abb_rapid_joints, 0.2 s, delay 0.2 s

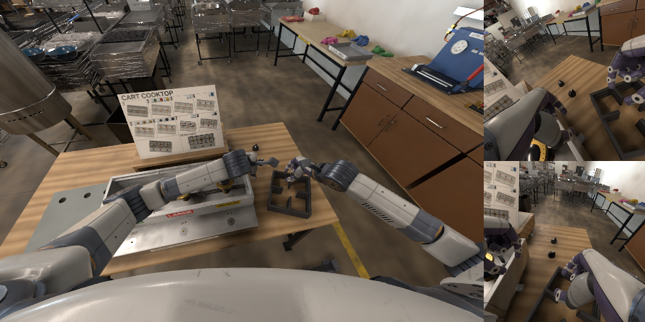R joints 16 56 -37 122 35 -52 67, 487 -189 971, 4 45 -89, 100 -9 0, 17, tips 15 24 124, 15 69 125, 6 43 75, -10 40 66, -22 39 60. L joints 45 18 -69 107 18 -81 73, 498 -56 972, -2 -22 -98, -100 9 0, 17, tips 15 -24 124, 16 -69 125, 6 -43 74, -10 -40 66, -22 -39 60. Torso joints 819. Base. Head 0 52. Camera 125 -3 1523, 62 0 -79, 0 -100 0
T_ROB_R: MoveAbsJ [16.0,55.8,-37.1,121.6,35.0,-52.4,66.7], vmax, fine, tool0;
T_ROB_R: g_MoveTo 16.9;
T_ROB_R: Set_thumb [15.1,24.4,124.3];
T_ROB_R: Set_index [15.3,69.2,125.3];
T_ROB_R: Set_middle [6.1,43.4,74.7];
T_ROB_R: Set_ring [-9.8,40.2,66.3];
T_ROB_R: Set_little [-21.7,38.9,59.9];
T_ROB_L: MoveAbsJ [44.7,18.0,-68.6,107.4,18.5,-80.6,73.0], vmax, fine, tool0;
T_ROB_L: g_MoveTo 17.0;
T_ROB_L: Set_thumb [15.0,-24.4,124.1];
T_ROB_L: Set_index [15.5,-69.3,125.0];
T_ROB_L: Set_middle [6.4,-43.4,74.0];
T_ROB_L: Set_ring [-9.9,-40.2,66.2];
T_ROB_L: Set_little [-21.6,-39.0,60.1];
Set_torso [818.7];
Set_base [0.0,0.0,0.0];
Set_head [-0.1,52.0];

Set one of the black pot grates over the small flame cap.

T_ROB_R: MoveAbsJ [16.2,55.3,-37.3,122.0,34.4,-53.1,66.9], vmax, fine, tool0;
T_ROB_R: g_MoveTo 16.7;
T_ROB_R: Set_thumb [15.0,24.6,124.3];
T_ROB_R: Set_index [15.0,68.5,125.3];
T_ROB_R: Set_middle [6.0,43.9,74.5];
T_ROB_R: Set_ring [-9.9,40.1,65.9];
T_ROB_R: Set_little [-20.8,38.8,59.2];
T_ROB_L: MoveAbsJ [44.5,18.6,-68.4,108.0,18.5,-80.3,73.1], vmax, fine, tool0;
T_ROB_L: g_MoveTo 16.8;
T_ROB_L: Set_thumb [15.0,-23.9,124.1];
T_ROB_L: Set_index [15.4,-69.6,125.0];
T_ROB_L: Set_middle [6.4,-43.4,74.1];
T_ROB_L: Set_ring [-10.0,-40.2,65.5];
T_ROB_L: Set_little [-21.4,-39.0,60.2];
Set_base [7.0,-38.7,-6.6];
